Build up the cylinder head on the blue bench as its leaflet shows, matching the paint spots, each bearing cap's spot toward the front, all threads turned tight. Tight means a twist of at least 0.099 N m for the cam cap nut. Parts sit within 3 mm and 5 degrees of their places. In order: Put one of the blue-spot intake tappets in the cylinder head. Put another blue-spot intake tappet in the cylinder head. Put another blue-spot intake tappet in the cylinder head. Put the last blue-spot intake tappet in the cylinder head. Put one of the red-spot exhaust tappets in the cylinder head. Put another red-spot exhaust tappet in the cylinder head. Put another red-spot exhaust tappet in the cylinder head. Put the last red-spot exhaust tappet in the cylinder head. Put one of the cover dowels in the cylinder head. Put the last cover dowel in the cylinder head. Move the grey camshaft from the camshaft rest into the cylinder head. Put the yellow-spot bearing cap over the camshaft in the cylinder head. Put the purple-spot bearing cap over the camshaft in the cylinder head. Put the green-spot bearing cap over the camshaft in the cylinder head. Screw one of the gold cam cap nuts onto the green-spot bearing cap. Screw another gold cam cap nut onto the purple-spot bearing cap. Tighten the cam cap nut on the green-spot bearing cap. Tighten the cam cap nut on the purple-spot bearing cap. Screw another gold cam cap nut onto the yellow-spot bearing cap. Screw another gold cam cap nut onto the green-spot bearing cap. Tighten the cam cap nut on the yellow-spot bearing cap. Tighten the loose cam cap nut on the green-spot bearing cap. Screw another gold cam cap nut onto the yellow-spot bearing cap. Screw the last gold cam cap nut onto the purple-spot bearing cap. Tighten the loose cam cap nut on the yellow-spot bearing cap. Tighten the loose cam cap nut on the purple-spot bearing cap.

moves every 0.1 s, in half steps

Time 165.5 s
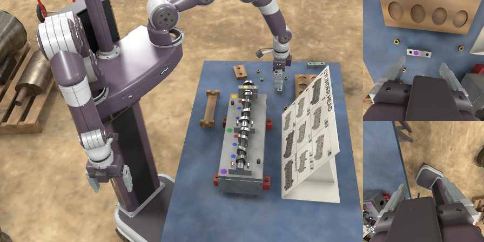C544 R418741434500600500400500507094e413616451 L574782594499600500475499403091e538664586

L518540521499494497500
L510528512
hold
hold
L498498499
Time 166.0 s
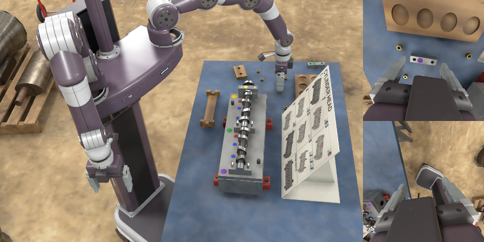C544 R418741434500600500400500507094e413616451 L577787596500600499477499403091e538672588

hold
hold
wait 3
L496496498
hold
hold
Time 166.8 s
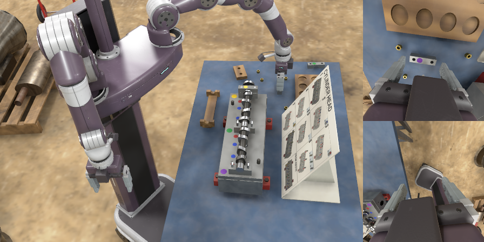C544 R418741434500600500400500507094e413616450 L577787596500600499477499403091e538672587

L497510501500498500500
L497522501500496500500
L497526501
L498524499
L498518499
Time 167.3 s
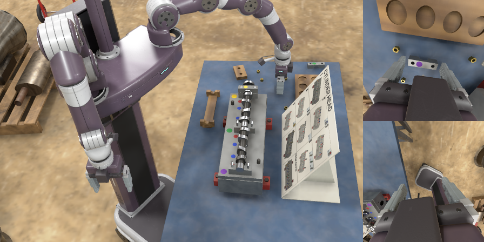C544 R418741434500600500400500507094e413616450 L577793596499600499478499402091e538678587

L497512501
hold
hold
hold
L498498499501500498473
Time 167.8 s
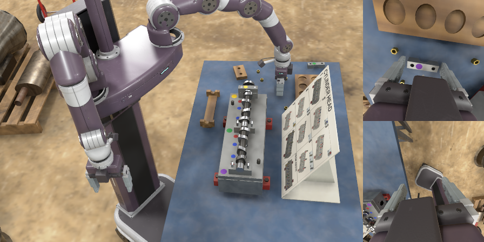C544 R418741434500600500400500507094e413616450 L576795596500600499478499402091e538680587

hold
L497498501500500500500
hold
hold
hold
L496474498
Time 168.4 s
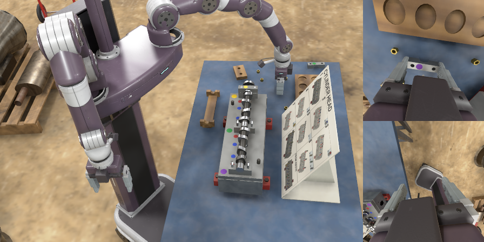C544 R418741434500600500400500507094e413616450 L576795596500600500478500402075e538680587

L497452494
L493442471500498500500
L485442447500496500500
L480444426500490500500
L476448413499484502500
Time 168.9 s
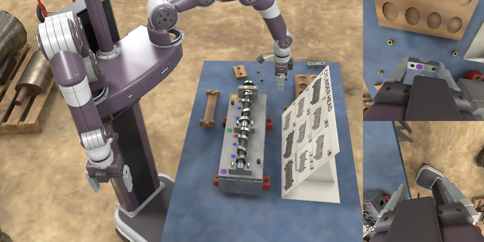C544 R418741434500600500400500507094e413616450 L574781586501600500483500402075e538663580

L474450409499480502500
L472452408499476502500
L469454409497472501500
L469456409497468501500
L469454409499466502500
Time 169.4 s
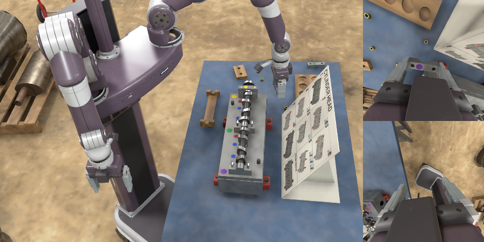C544 R418741434500600500400500507094e413616451 L568770563501600500504500400075e535648563

L469452409499466502500
L466456410497464501500
L465460409498460499500
L463462408500458500500
L461464407499458502500
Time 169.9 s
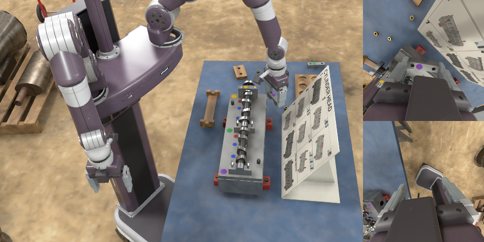C544 R418741434500600500400500507094e413616451 L558757535501600501542501409075e527638546

L458466408497458501500
L458468408497458501500
L458468408497458501500
L458468409498458499500
L453472409500458500500
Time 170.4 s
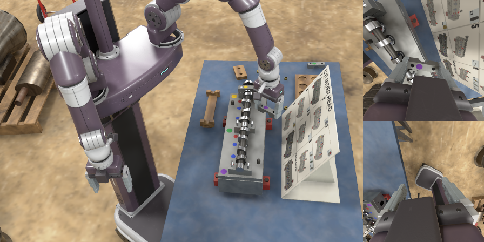C544 R417741434500600500400500507094e413616451 L547749510501600501575500433075e517632531

L454476408499460502500
L451486408497462501500
L449494409497462501500
L447498408498466499500
L447496408498468499500
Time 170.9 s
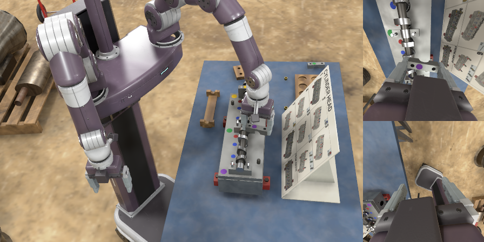C544 R417741434500600500400500507094e413616451 L534746485500600501593500464075e506633517

L446496410497472501500
L445496412497478501500
L448500423498484499500
L455504435
L470508455497498501500
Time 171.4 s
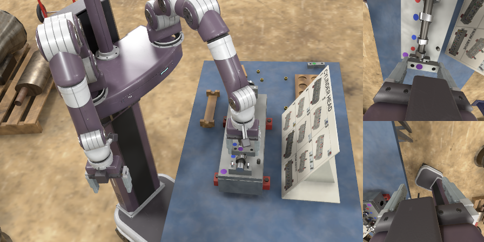C544 R417741434500600500400500507094e413616451 L520746462501600501598500481075e496639506

L480510474
L490506488
hold
hold
hold
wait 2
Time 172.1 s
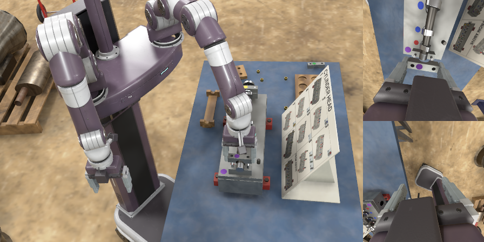C544 R417741434500600500400500507094e413616451 L517748458500600500598500482075e495642504

L502500505
hold
hold
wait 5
L500502504500498500500
L499506506
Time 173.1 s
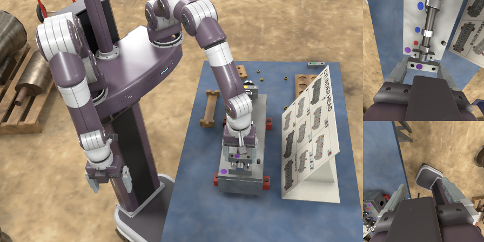C544 R417741434500600500400500507094e413616451 L517749459500600500598500482075e495642504

L498508504
L499508502
L501508503
L501508503
L498508504
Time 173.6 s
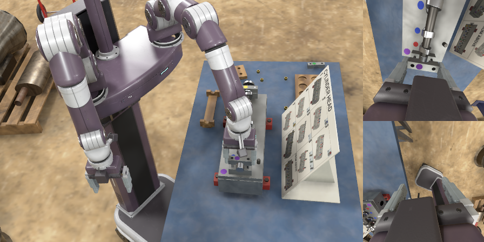C544 R417741434500600500400500507094e413616451 L517752459500600500598500482075e496644503

L498508504
L501510503
L501510503
L499508502
L499508502
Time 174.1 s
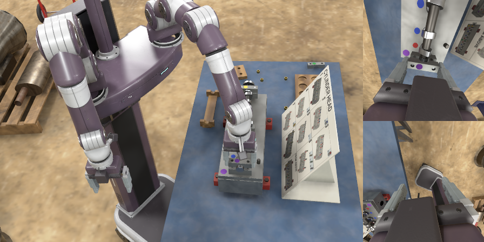C544 R417741434500600500400500507094e413616451 L517755459500600500598500482075e496646502

L501508503
L501508503
L498510504
L498506504
hold
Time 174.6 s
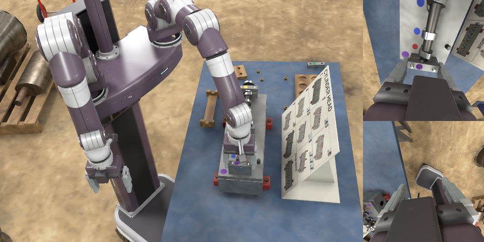C544 R417741434500600500400500507094e413616451 L517758459500600500598500482075e496648502

L501498503
hold
L501498503500500500513
hold
hold
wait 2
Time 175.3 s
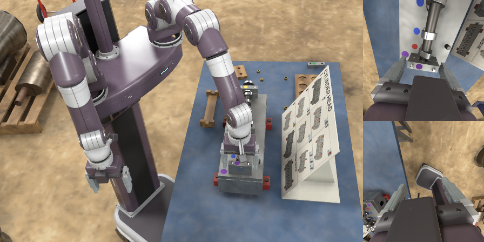C544 R417741434500600500400500507094e413616451 L517758459500600500598500482088e496649502

L498480504
L500456504
L499448520
L495454540500502500500
L493464569500508500500
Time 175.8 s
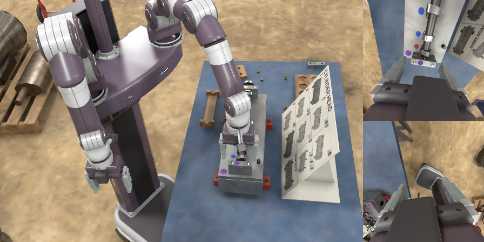C544 R417742434500600500400500507094e413616451 L517748463500600500598500482088e495639506

L490474595502514501500
L489484610502520501500
Re499500502 L488490616502524501500e509448543
L488494616502526501500
L487500613502526501500
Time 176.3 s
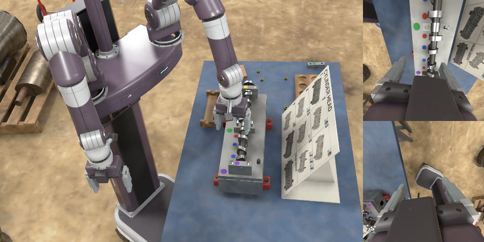C544 R417741434500600500400500507094e413616451 L514743491500600499593499463088e496624518

L487506613502526501500
L487510613502524501500
L488514604502518501500
L489518594502512501500
L491516572502508501500
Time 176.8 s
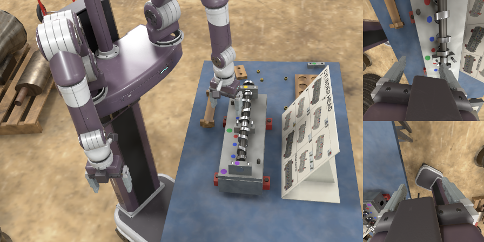C544 R417741434500600500400500507094e413616451 L511747519500600499584500446088e502621530

Re501500498 L494512549e508510527
L496506529e500508521
hold
hold
L499500502
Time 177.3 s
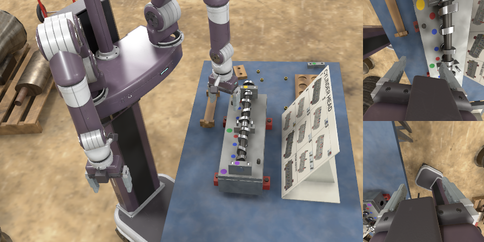C544 R417741434500600500400500507094e413616451 L511748526500600500583500445088e503622533

hold
hold
B501504502
B504514506
B509526511
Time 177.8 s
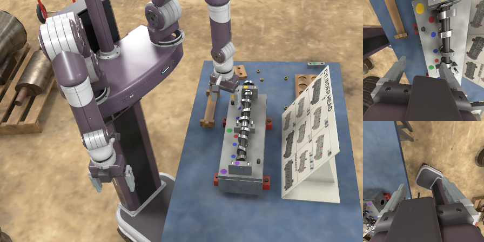C544 R421742435501600500400501506094e416616452 L513748528500600500584500446088e505622536

B512537517
B514547521
B517554524
B518558526
B518559527
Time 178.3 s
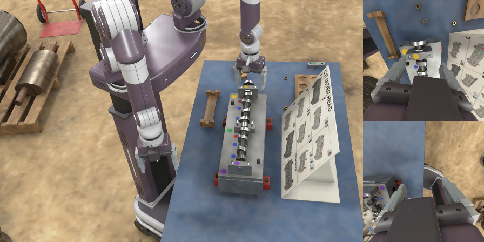C544 R457741453500600500400500497094e447616467 L541749554500600500588500453088e529622557

B518558526
B517554524
B514548521
B512538517
B509527513
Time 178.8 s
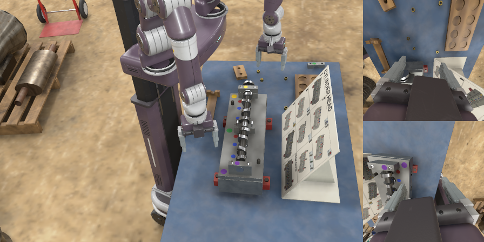C544 R487741471500600499401500489094e477616485 L563749579500600500592500461088e551622582

B505515507
hold
hold
hold
hold
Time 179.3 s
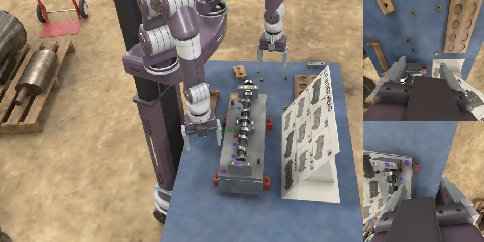C544 R489742472501600500401500489094e482616488 L563748579500600500592500461088e554622586

hold
Re501500498 L521506520500500500503e507508517
Re502500496 L540510535500498500500e520514535
L557516551500494500500
L570524560500490500500
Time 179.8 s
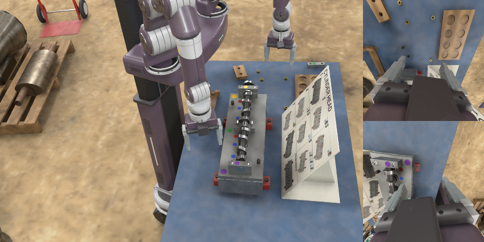C544 R489741472500600500401500489094e482616487 L573752588499600500593501464091e559625592

L576532565500488500500
L578536566501488498500
L576538565501486498500
L574540564501486498500
L573542564501486498500
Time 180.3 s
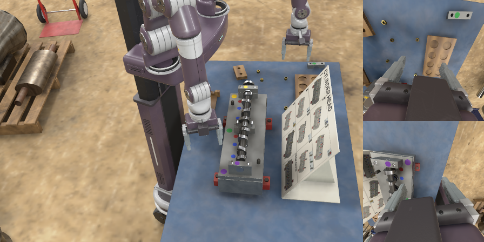C544 R489741472500600500401500489094e482616487 L595763605499600499597501476091e572637607

L572544561501486498500
L572548561501486498500
L572552561502488496500
L570554560502490496500
L567554558501490498500
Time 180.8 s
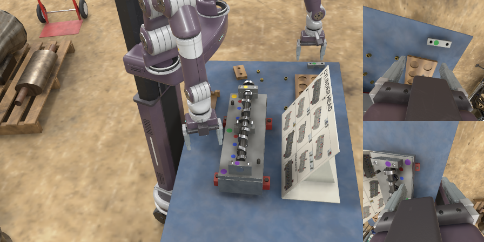C544 R489741472500600500401500489094e482616487 L614777622499600499599501488091e581656619

L560550550501492498500
L550546542
L534536529
L520524518502500496500
L509512509
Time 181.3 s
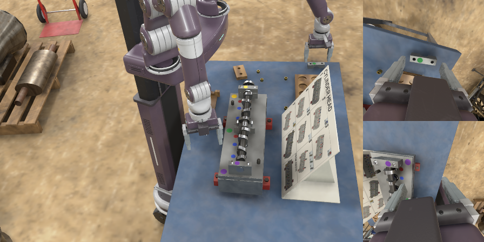C544 R489741472500600500401500489094e482616487 L625788630499600500600501490091e584673624

hold
L498498499
hold
hold
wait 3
L496498498
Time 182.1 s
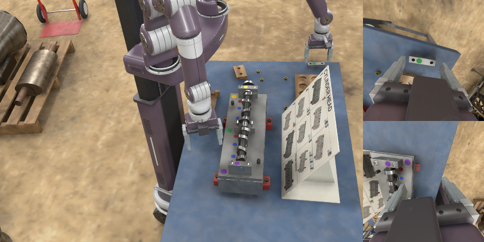C544 R489741472500600500401500489094e482616487 L625788630500600500600500490091e584673625

hold
hold
hold
L496508500500498500500
L494518499
L496524500500498500500
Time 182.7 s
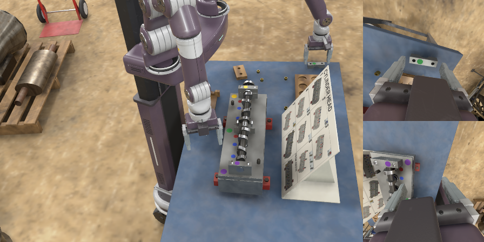C544 R489741472500600500401500489094e482616487 L624790630500600500600500491091e584675624

L497526501
L497520501
L500510500
hold
hold
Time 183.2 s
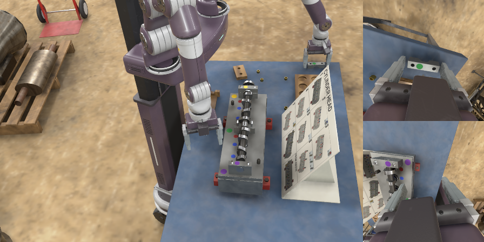C544 R489741472500600500401500489094e482616487 L624795630499600500600501492091e584680624

L497498501500500500473
hold
hold
hold
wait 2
L496474498
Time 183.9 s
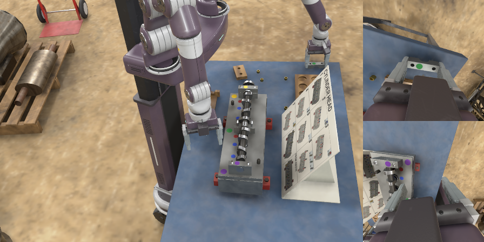C544 R489741472500600500401500489094e482616487 L624795630499600500600501492075e584680624

L492452494
L477446474500500500500
L461450454
L447452438
L437454426499502502500
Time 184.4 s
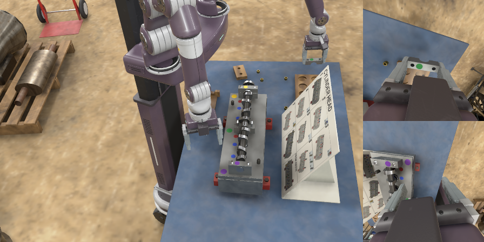C544 R489741472500600500401500489094e482616487 L617782621500600500600500492075e583663619

L436458421
L434460420499502502500
L433462421
L433462421499502502500
L433464421
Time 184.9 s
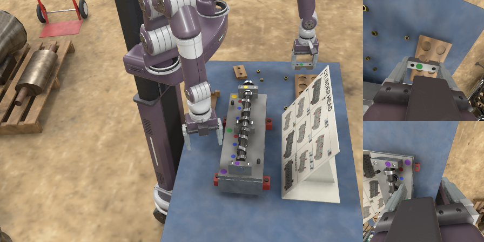C544 R489741472500600500401500489094e482616487 L600771599501600501600500490075e576647603

L434464420497504501500
L432466419
L431468420499502502500
L433468421499502502500
L433468421499504502500
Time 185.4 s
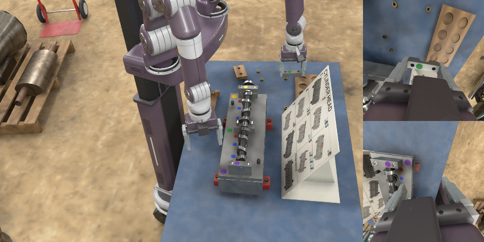C544 R489741472500600500401500489094e482616487 L582762577501600500599499488075e565637585

L434468420
L434468420499502502500
L434468420499504502500
L431470420
L431470420499502502500
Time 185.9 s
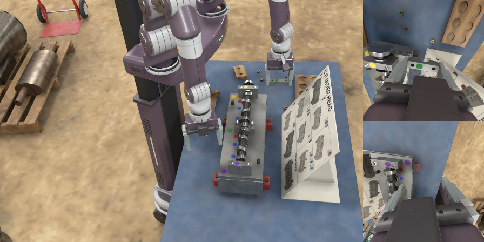C544 R489741472500600500401500489094e482616487 L564754554501600501599499485075e549629570

L434470420499502502500
L434474420
L432478419499502502500
L433482417499504502500
L433486417
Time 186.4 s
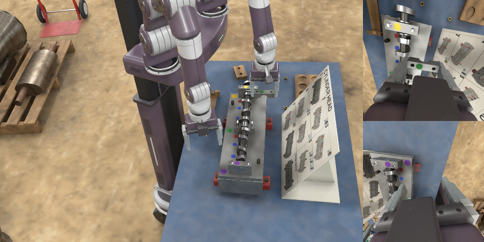C544 R489741472500600500401500489094e482616487 L546747532501600501599499483075e533627559

L433490417496502503500
L433492417
L437496426
L447500438
L463504455
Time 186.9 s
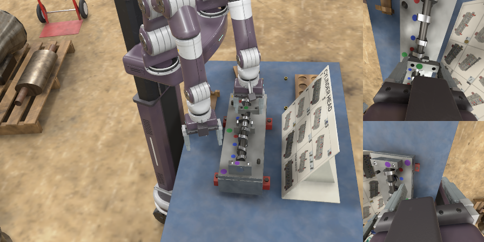C544 R489741472500600500401500489094e482616487 L529746510500600500598500482075e521631550

L476510473
L488506489
L496500498
hold
hold
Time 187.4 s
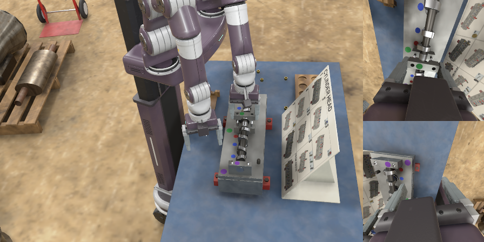C544 R489741472500600500401500489094e482616488 L526748506500600500598500482075e520634548

hold
hold
L500498504
hold
hold
L501498503
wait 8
L498500504
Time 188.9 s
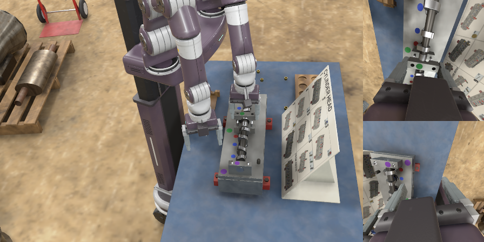C544 R489741472500600500401500489094e482616487 L527748507500600500598500482075e520634548

L496504503
L495508502
L496510503
L498510504
L498508504
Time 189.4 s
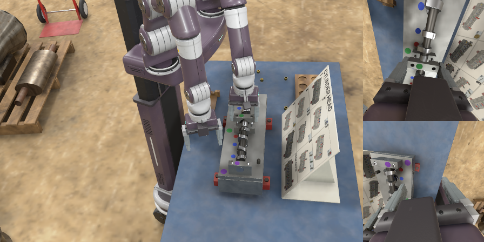C544 R489741472500600500401500489094e482616487 L526751507500600500598500482075e519636547

L499508502
L499508502
L499508502
L499510502
L498510504
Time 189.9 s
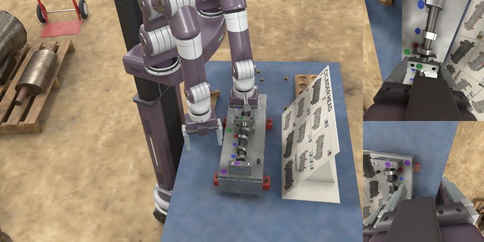C544 R489741472500600500401500489094e482616487 L526754506500600500598500482075e520638546

L500508504
L500508504
L499510502
L499510502
L499508502
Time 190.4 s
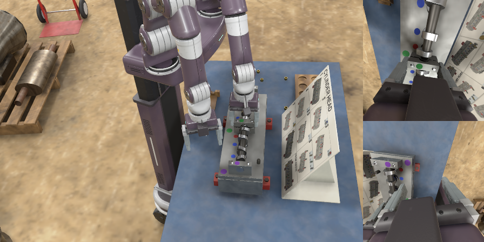C544 R489741472500600500401500489094e482616487 L526757507500600500598500482075e520641545

L498504504
hold
L498500504
hold
L499498502
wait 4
L498498504500500500513
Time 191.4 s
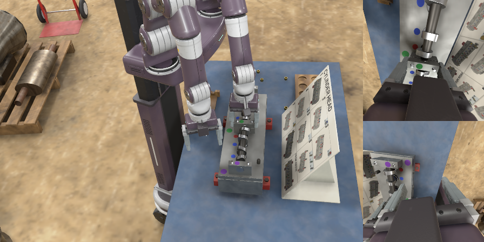C544 R489741472500600500401500489094e482616487 L526758507500600500598500482075e520641545

hold
hold
hold
L501488503
L501466503
